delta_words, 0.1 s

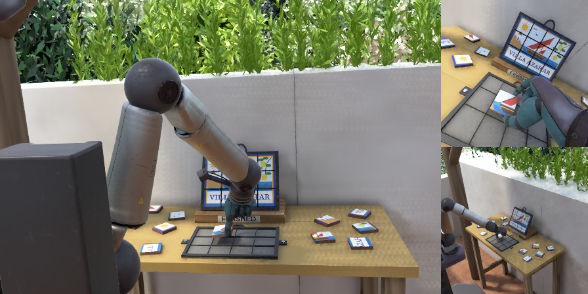R -3 451 1107, -23 97 12, 15 -9 99, 32, tips 16 13 125, 15 76 125, 6 45 63, -10 42 56, -22 41 51. Base. Camera 500, -1 20 98, 100 6 0

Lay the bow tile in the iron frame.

R right 1 down 3 tipaway 0 close 15t502523497i502477495m500500500r500500500l501499501
